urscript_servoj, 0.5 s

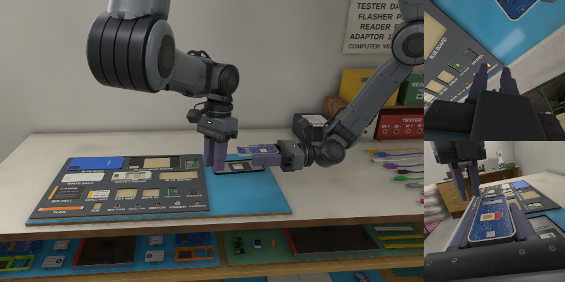R joints -12 15 -36 49 -52 50 142, 166 -7 100, 37 93 1, 93 -37 0, 49. L joints -21 22 -38 108 -32 -85 -2, 150 124 113, -10 11 -99, -97 -24 7, 24. Torso joints 693. Base. Camera -499 472 499, 81 -42 -40, -46 -89 1
servoj([-0.2023, 0.2575, -0.6196, 0.8488, -0.9039, 0.8747, 2.4746]) # right
rq_move(122) # right
servoj([-0.3634, 0.3863, -0.6646, 1.8768, -0.5525, -1.4876, -0.0390]) # left
rq_move(189) # left
set_torso([0.693])
set_base([0.000, 0.000, 0.0000])

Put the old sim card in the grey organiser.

rq_move(160) # right
servoj([-0.3394, 0.2278, -0.7286, 1.8519, -0.3820, -1.6877, 0.1836]) # left
